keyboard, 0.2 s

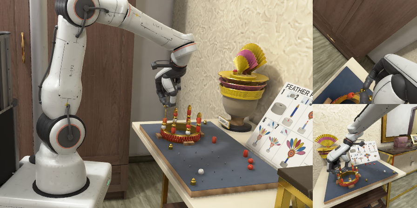R 68 393 1369, 13 99 5, -39 1 92, 0, tips 24 50 155, 26 80 157, 9 63 93, -14 60 82, -31 58 75. Camera 527, 2 27 96, 100 -6 0

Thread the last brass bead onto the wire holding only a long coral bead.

> f4 w1 middle 0 0 1 ring 0 0 1
